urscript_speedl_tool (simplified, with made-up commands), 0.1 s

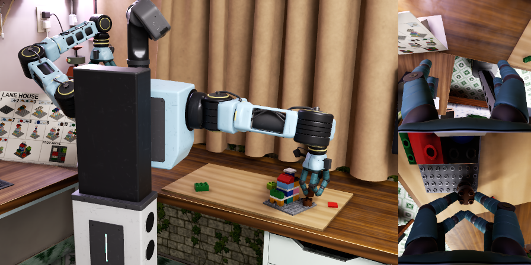R 386 632 1573, 0 100 -1, 75 1 66, 25, tips 19 -18 131, 19 23 131, -19 5 127, -19 -5 127. L -369 347 1969, 0 100 0, 94 0 -33, 112, tips 19 66 131, 19 -66 131, -19 -66 131, -19 66 131. Base. Camera 1453, 0 27 96, 100 -1 0

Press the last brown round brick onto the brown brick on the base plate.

right: speedl(in_tool([0.000, 0.000, 0.000, 0.00, 0.00, 0.00]), a=5)
right: rq_move(232)
right: set_thumb([0.000, 0.000, 0.000])
right: set_index([0.000, 0.000, 0.000])
right: set_middle([0.000, 0.000, 0.000])
right: set_ring([0.000, 0.000, 0.000])
left: speedl(in_tool([0.000, 0.000, 0.000, 0.00, 0.00, 0.00]), a=5)
left: rq_move(0)
left: set_thumb([0.000, 0.000, 0.000])
left: set_index([0.000, 0.000, 0.000])
left: set_middle([0.000, 0.000, 0.000])
left: set_ring([0.000, 0.000, 0.000])
set_base([0.000, 0.000, 0.00])
